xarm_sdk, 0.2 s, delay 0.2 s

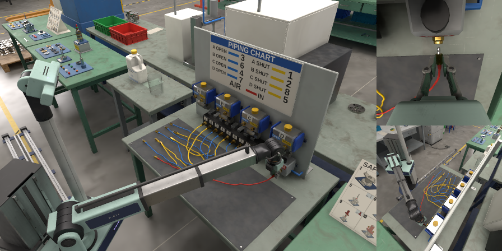R 834 583 66, 14 23 -96, 85 -53 0, 14. Base. Camera 750 -449 1125, -27 75 -61, 95 31 -4
arm.set_servo_cartesian([833.9, 583.1, 66.0, -179.8, -15.7, 58.2])
arm.set_gripper_position(128)
base.move(0.0, 0.0, 0.0)

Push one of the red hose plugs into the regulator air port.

arm.set_servo_cartesian([843.6, 598.3, 66.1, -179.8, -15.9, 58.3])
arm.set_gripper_position(0)
base.move(-0.1, 0.1, 0.0)
